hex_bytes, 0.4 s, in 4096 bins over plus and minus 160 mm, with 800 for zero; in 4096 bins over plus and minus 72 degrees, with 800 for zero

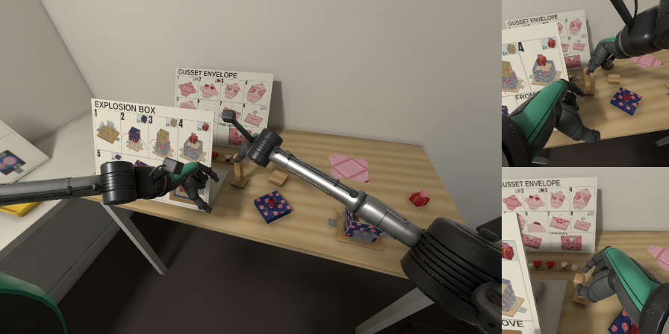R -41 399 493, -53 79 31, 49 -1 87, 16, tips 15 25 124, 15 68 125, 6 43 74, -10 40 66, -21 40 59. L -113 404 349, 52 86 2, -9 8 -99, 56, tips 15 2 124, 15 -95 125, 6 -44 74, -10 -41 66, -21 -39 60. Base. Camera 526, -2 67 74, 100 3 0

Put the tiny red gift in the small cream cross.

5009544BC7B175A8D8D508008008008008008008008008008008008008017F380F8008008008008008006B8800800800800800800800800800800800800800800800800800800
